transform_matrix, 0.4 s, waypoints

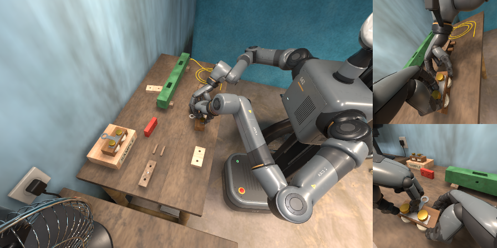R 529 -55 29, -13 56 -82, 99 2 -15, 43, tips 16 17 123, 26 76 124, 6 77 124, -14 43 56. L 519 22 58, -1 1 -100, -61 79 1, 23, tips 17 -27 123, 25 -67 124, 6 -67 124, -13 -40 66. Base. Camera 608 555 674, -1 -62 -78, -100 -6 6
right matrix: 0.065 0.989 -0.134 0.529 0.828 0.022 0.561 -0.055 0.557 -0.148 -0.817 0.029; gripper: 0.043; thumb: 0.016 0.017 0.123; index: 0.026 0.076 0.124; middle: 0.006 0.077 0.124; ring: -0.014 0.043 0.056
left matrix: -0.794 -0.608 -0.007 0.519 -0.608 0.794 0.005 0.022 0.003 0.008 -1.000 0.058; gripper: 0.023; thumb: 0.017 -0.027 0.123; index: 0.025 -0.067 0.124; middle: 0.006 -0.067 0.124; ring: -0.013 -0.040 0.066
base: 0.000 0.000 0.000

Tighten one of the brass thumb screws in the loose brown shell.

right matrix: 0.066 0.988 -0.137 0.529 0.827 0.022 0.561 -0.056 0.558 -0.150 -0.816 0.029; gripper: 0.028; thumb: 0.020 0.041 0.118; index: 0.026 0.066 0.123; middle: 0.006 0.064 0.121; ring: -0.013 0.043 0.056
left matrix: -0.154 -0.988 -0.001 0.521 -0.988 0.154 0.000 0.020 0.001 0.001 -1.000 0.058; gripper: 0.013; thumb: 0.017 -0.030 0.123; index: 0.025 -0.061 0.124; middle: 0.006 -0.063 0.124; ring: -0.013 -0.040 0.067
base: 0.000 0.000 -0.001
